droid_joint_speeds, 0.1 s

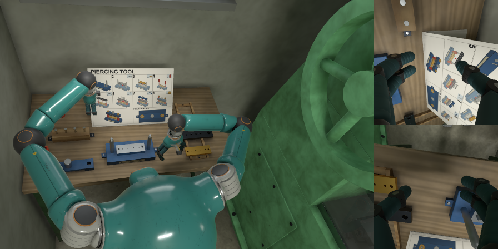R joints 65 62 -52 133 85 -100 -9, 318 -187 106, 0 -4 -100, -2 100 -4, 74, tips 0 -46 146, 12 45 147, -12 45 146. L joints 94 44 -65 77 80 -82 -140, 609 102 210, 34 -9 -94, 91 -22 35, 61, tips 0 40 146, 12 -39 147, -12 -39 147. Torso joints 486. Base. Camera -297 209 1216, 52 -37 -77, -38 -91 18

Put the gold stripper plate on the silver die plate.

[-0.10, 0.38, -0.02, 0.02, 0.02, -0.03, -1.51, 0.41, 0.000, 0.000, 0.000, 0.000, 0.000, 0.000, 0.000, 0.000, 0.000, 0.00, 0.00, 0.00, 0.00, 0.00, 0.00, 0.00, 0.51, 0.000, 0.000, 0.000, 0.000, 0.000, 0.000, 0.000, 0.000, 0.000, 0.000, 0.000, 0.000, 0.00]
